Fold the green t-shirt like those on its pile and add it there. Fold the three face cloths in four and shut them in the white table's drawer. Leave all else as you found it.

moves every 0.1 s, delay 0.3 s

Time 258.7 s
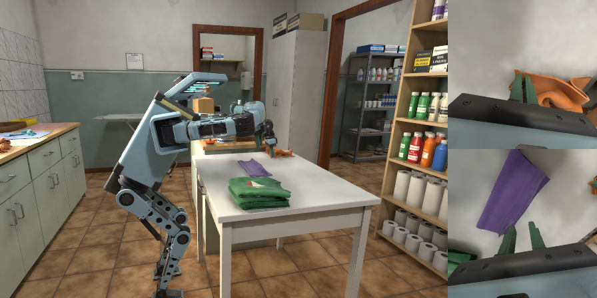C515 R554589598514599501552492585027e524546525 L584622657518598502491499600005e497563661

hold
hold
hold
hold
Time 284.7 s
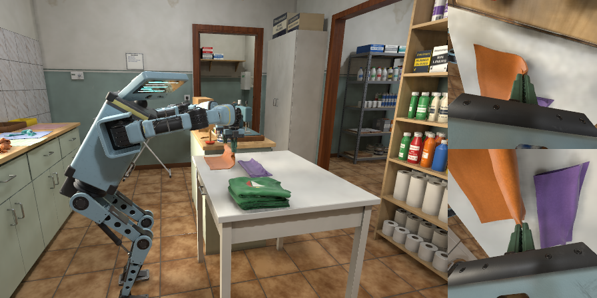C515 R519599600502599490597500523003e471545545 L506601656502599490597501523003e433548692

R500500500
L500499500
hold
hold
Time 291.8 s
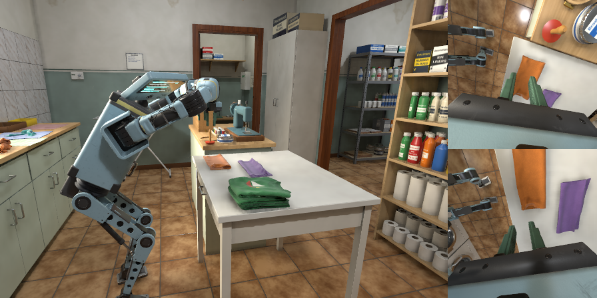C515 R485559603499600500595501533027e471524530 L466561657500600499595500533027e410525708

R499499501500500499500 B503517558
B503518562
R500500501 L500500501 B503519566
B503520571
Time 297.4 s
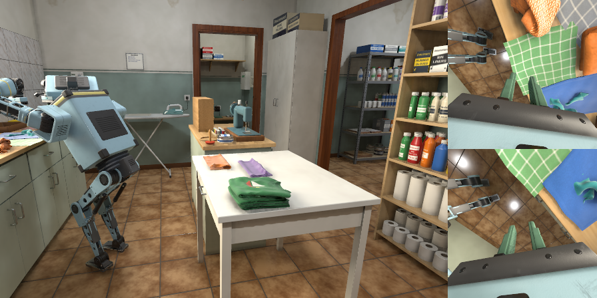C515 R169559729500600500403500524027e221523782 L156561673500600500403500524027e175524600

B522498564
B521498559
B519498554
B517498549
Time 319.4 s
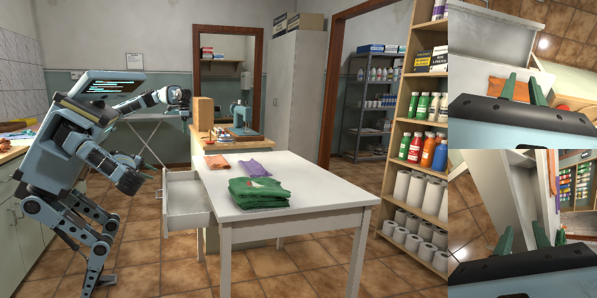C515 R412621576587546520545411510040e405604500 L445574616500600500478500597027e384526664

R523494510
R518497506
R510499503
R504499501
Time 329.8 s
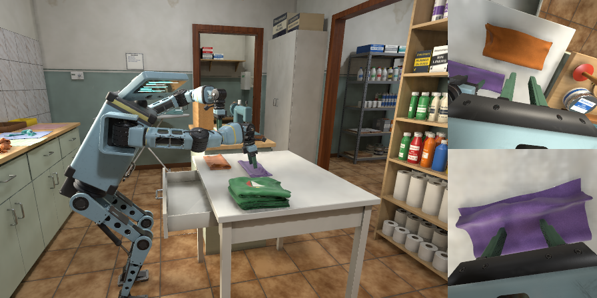C515 R546617594520598504519500402070e472569547 L496574632500600500474500597027e433526678

R501503501
R501503500
R500504500
R500504500
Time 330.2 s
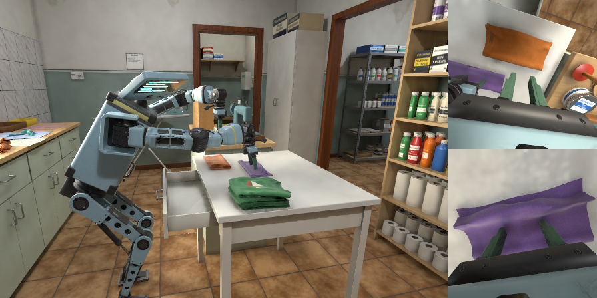C515 R546619594520598504519500402070e471569548 L496574632500600500474500597027e433526678

R501503500
R501503500
hold
hold
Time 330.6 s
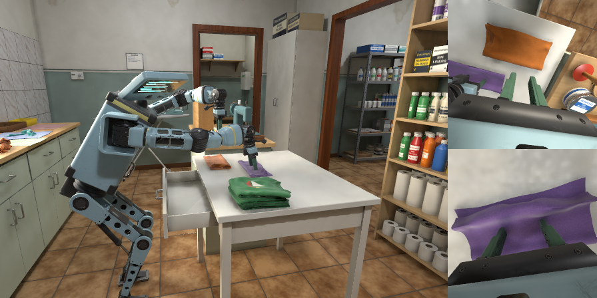C515 R546620594520598504519500402070e471569549 L496574632500600500474500597027e433526678

hold
R501503500
hold
R501503500
R501504500
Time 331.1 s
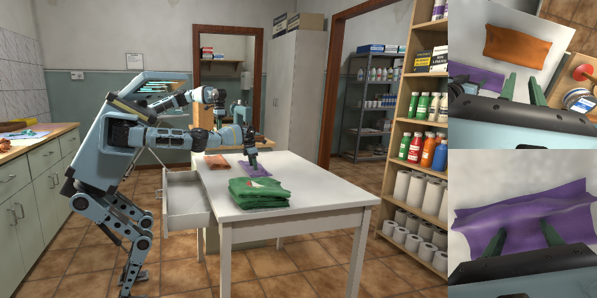C515 R546621594520598504519500402070e471569549 L495574632500600500474500597027e433526678

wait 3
R500504500500500500497
hold
R501504500500500500497
hold
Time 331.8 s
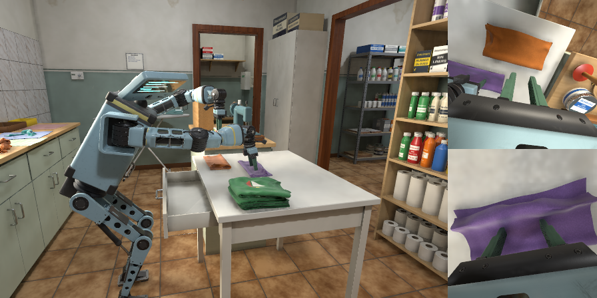C515 R546621594520598504519500402067e471569549 L495574632500600500474500597027e433526678

R500504500500500500497
hold
R500504499500500501497
hold
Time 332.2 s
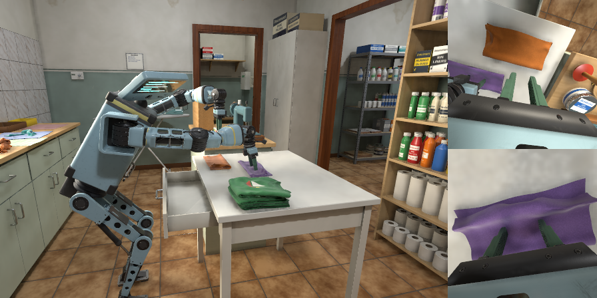C515 R547621594521598504519500402062e471569549 L495574632500600500474500597027e433526678

R500504500500501500497
hold
R500504500500500500497
hold
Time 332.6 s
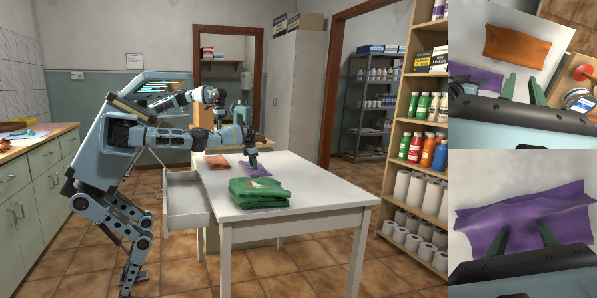C515 R547621594520598504519500402057e471569549 L495574632500600500474500597027e433526678

R500505500500500501497
hold
R500504500500500500497
hold
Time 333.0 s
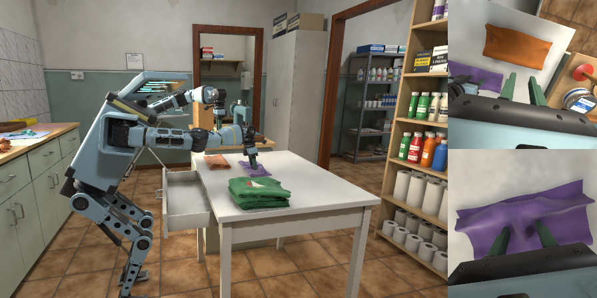C515 R547621594520598504519500402052e471569550 L495574632500600500474500597027e433526678

R500504499500500500497
hold
R500505499500500501497
hold
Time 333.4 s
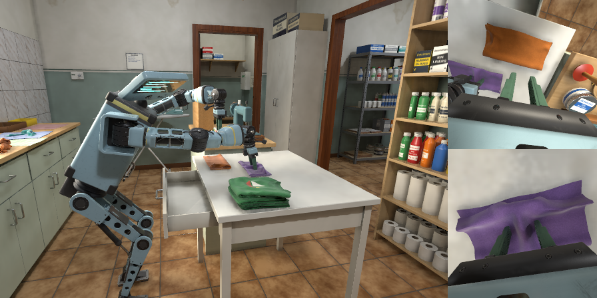C515 R547621594521598504519500402046e471569549 L495574632500600500474500597027e433526678

R500504500500500500497
hold
R500505500500500500497
hold
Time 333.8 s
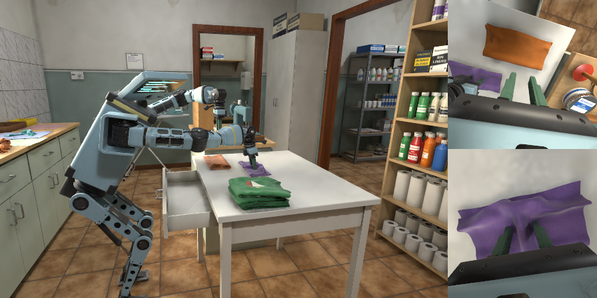C515 R547621594521598504519500402041e471569549 L495574632500600500474500597027e433526678

R500505499500500501497
hold
R500504500500500500497
hold
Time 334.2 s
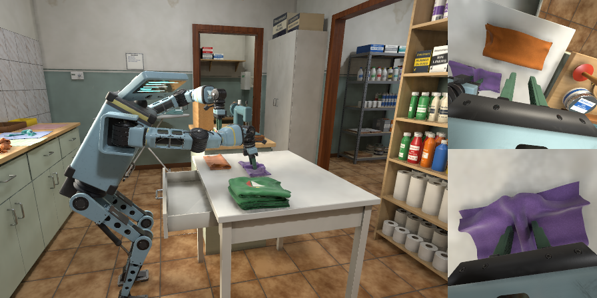C515 R547621594521598504519500402036e471569549 L495574632500600500474500597027e433526678

R500505499500500501497
hold
R500504500500500500497
hold
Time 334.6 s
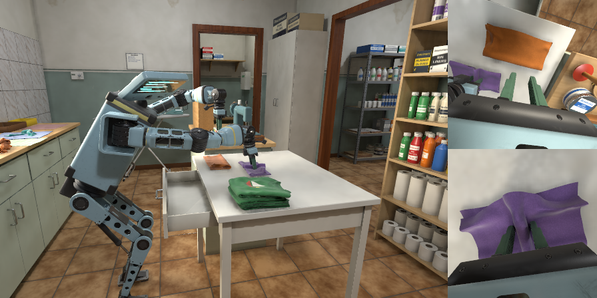C515 R547621594520598505519501402031e471569549 L495574632500600500474500597027e433526678

R500505499500500500497
hold
R500505499499501501497
hold
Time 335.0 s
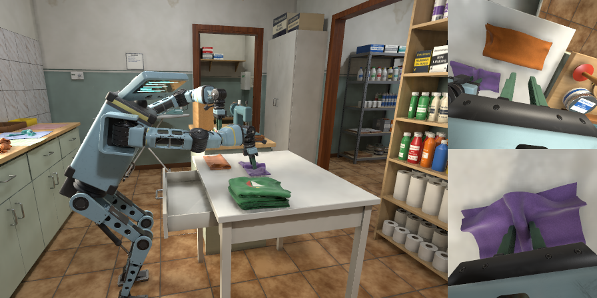C515 R547621594521598505519501402026e471570549 L495574632500600500474500597027e433526678

R500505500500500500497
hold
R500504499500500501497
hold
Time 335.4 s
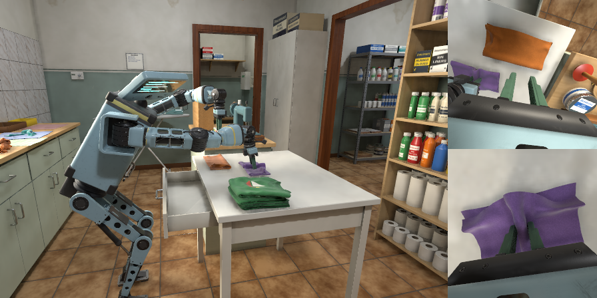C515 R547621594521598504519500402022e471569549 L495574632500600500474500597027e433526678

R500505500500500500497
hold
R500505499500500500497
hold
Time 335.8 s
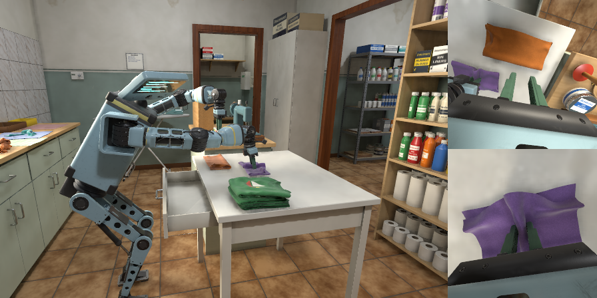C515 R547621594520598504519501402018e471569549 L495574632500600500474500597027e433526678

hold
hold
hold
hold
R500504499
hold
R500505499
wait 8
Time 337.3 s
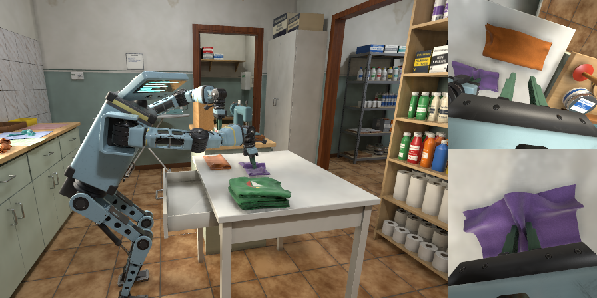C515 R547621594521598505519501402017e471570549 L495574632500600500474500597027e433526678

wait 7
R500498499500500500493
R498493499499500501500
R497487498499500501494
R496480499499500501496
R496476498
R496476499
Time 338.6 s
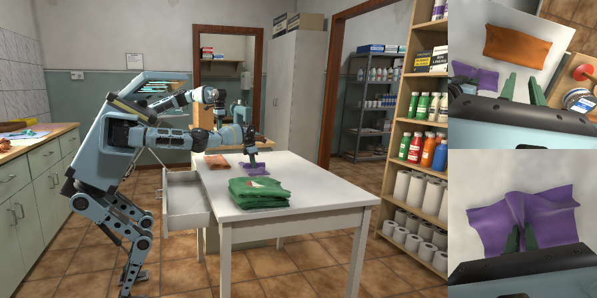C515 R546618594520598504519500402012e471569548 L496574632500600500474500597027e433526678

R496477498
R495475498500500500496
R495474497500500500504
R494475497
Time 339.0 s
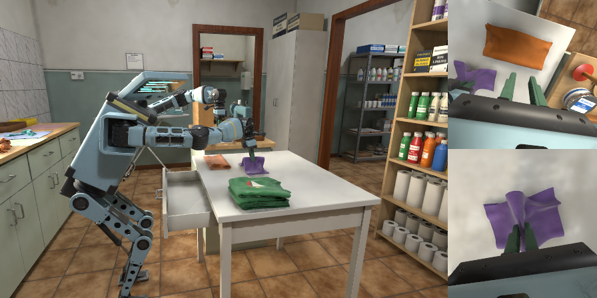C515 R544607593520598503519500402011e472565546 L496574632500600500474500597027e433526678

R494476496
R494478495
R493480495
R492482495
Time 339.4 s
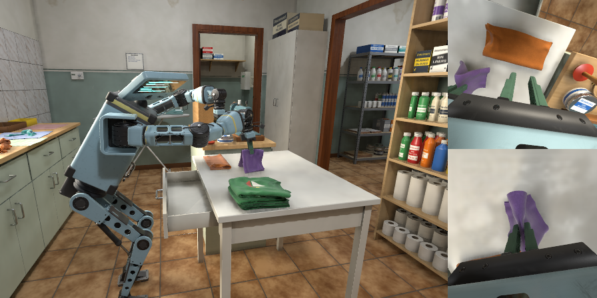C515 R542596592520598504519500402010e473561542 L496574632500600500474500597027e433526678

R490486493e503495488
R488489490499500502500e501497485
R485492486e502501481
R483493485500500502500
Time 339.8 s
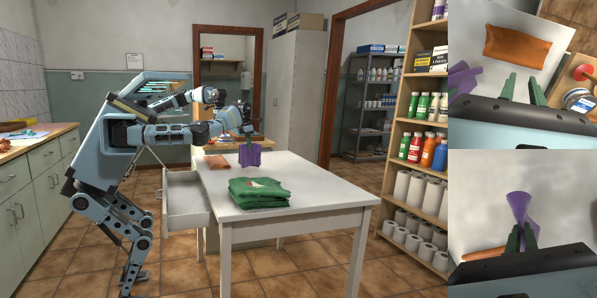C515 R538588589520598504519500402010e474558538 L496574632500600500474500597027e433526678

R485495486500500502500
R489498490e500500485
R494500495499500501500
hold
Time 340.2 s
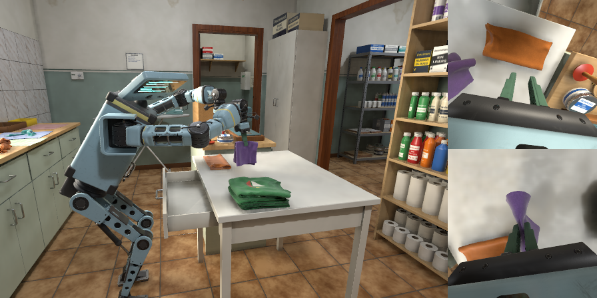C515 R531584583517598503519500402010e474560529 L496574632500600500474500597027e433526678

R500500500
hold
hold
hold
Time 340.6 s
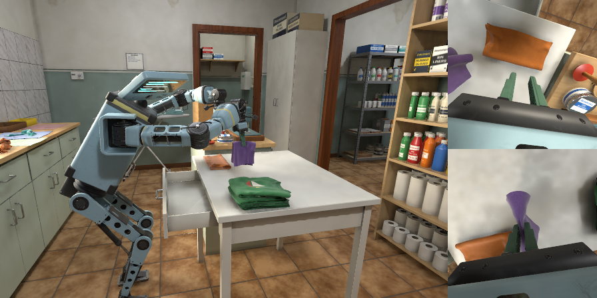C515 R530584582516599502519499402010e474559527 L496574632500600500474500597027e433525678

hold
hold
hold
hold
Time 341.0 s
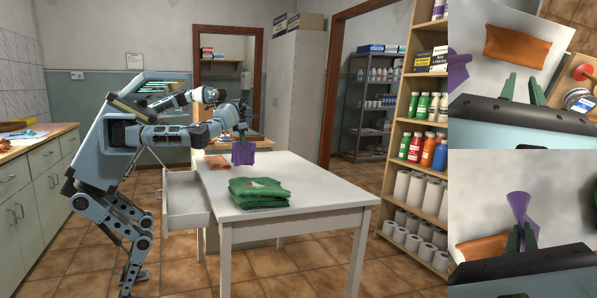C515 R530584582517599502519499402010e474559527 L496574632500600500474500597027e433525678

hold
hold
hold
hold
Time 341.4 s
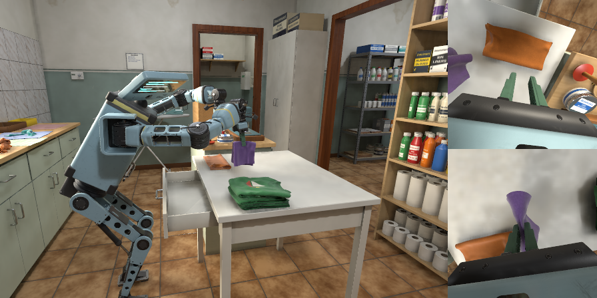C515 R530584582517599502519499402010e474559527 L496574632500600500474500597027e433525678

hold
hold
hold
hold
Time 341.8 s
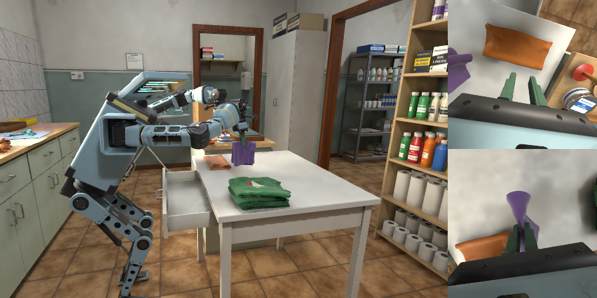C515 R530584582517599502519499402010e474559527 L496574632500600500474500597027e433525678

hold
hold
hold
hold
B499500500
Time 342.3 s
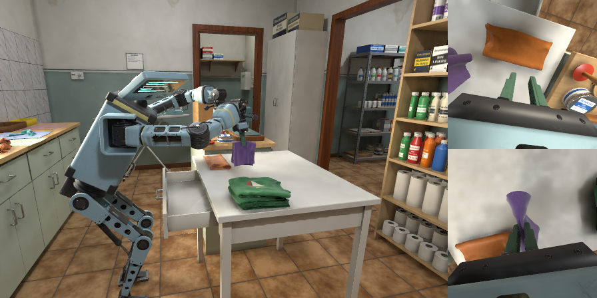C515 R530584582517599502519499402010e474559527 L496574632500600500474500597027e433525678

B490499499
B476498499
B461496498
B453495498
B454495498
B464497498
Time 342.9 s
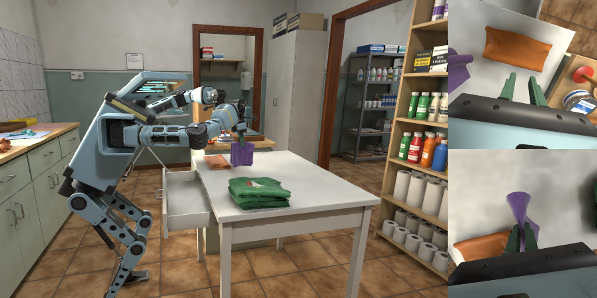C515 R524585579516599502519499402010e465559523 L490575630499600499474500597027e424526675

B480498498
hold
hold
hold
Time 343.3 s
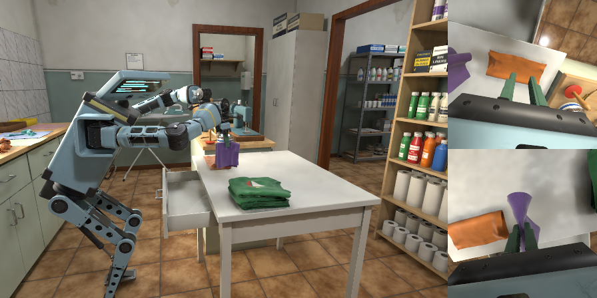C515 R505584572517599502518499402010e449559517 L471574622500600500475500597027e410525669

hold
hold
hold
hold
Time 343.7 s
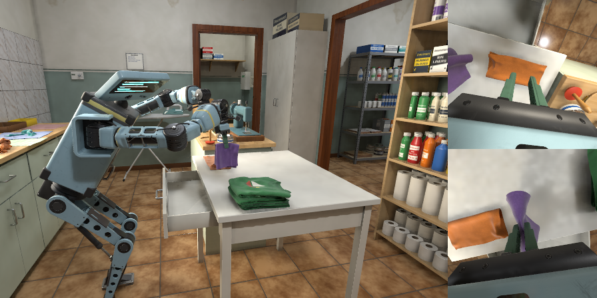C515 R507585572516599502518499402010e450559517 L473575623500600500475500597027e410526669

hold
hold
hold
hold
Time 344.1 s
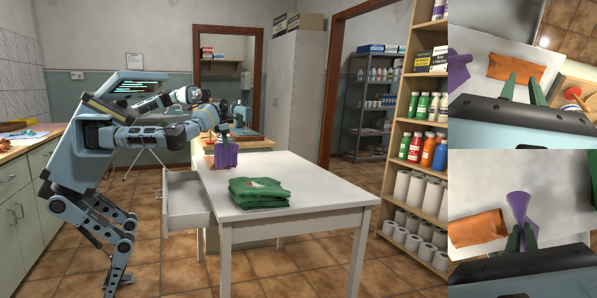C515 R506584572517599502518499402010e450559517 L472574623500600500475500597027e410525669

hold
hold
hold
hold
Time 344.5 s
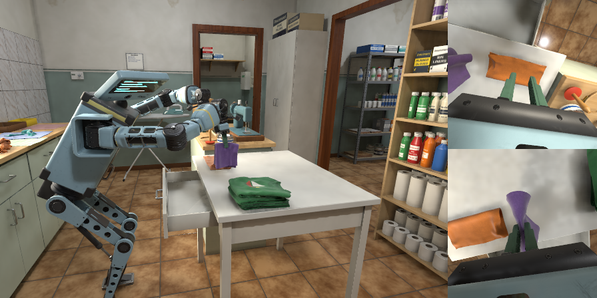C515 R506584572517599502518499402010e450559517 L472574623500600500475500597027e410525669

hold
hold
R499500499
R496500494499500500500e500497492
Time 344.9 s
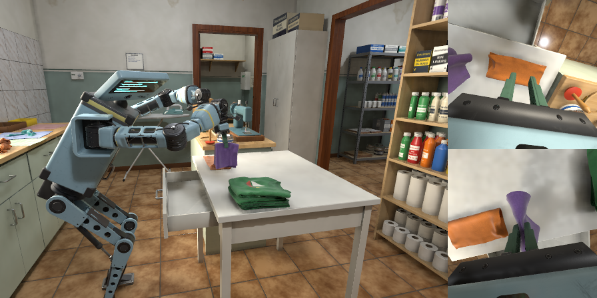C515 R506584572517599502518499402010e450559517 L472574623500600500475500597027e410525669

R492500487498499500500e499494482
R487500479497499500500e497492472
R483500473497499501500e495489466
R481500471496499501500e493486465
